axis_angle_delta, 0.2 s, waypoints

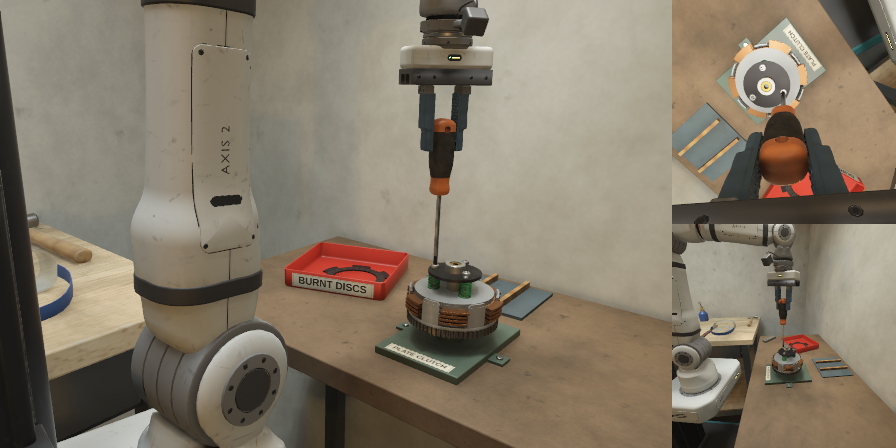R 434 57 291, -1 -2 -100, -91 42 0, 31. Camera -158 -445 384, 61 75 -26, 78 -63 2

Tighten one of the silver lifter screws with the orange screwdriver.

position: 0.1 -0.1 -0.3; rotation: 0.00 0.00 -1.00 32.0; gripper: 0.0
